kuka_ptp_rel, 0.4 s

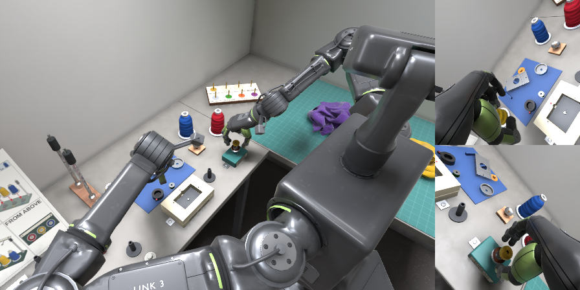R joints 109 47 -125 131 47 -49 76, 411 -123 85, 0 0 -100, 90 44 0, 41, tips 15 19 124, 24 75 126, 6 75 125, -10 40 64, -21 39 58. L joints 104 65 -95 132 -110 69 -126, 418 196 191, 0 1 -100, -95 30 0, 25, tips 17 -20 106, 17 -75 107, 6 -44 74, -10 -40 66, -21 -39 60. Torso joints 361. Base. Camera -17 401 782, 49 -49 -73, -69 -72 2

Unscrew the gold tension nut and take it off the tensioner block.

R: PTP_REL {A1 -0.46, A2 -1.12, A3 0.39, A4 -1.89, A5 0.74, A6 0.68, A7 -0.60}
R: GRIP(40.0)
R: SET_ring({ring_x 0.1, ring_y -0.2, ring_z 1.1})
R: SET_little({little_x -0.5, little_y 0.0, little_z 1.2})
L: GRIP(24.5)
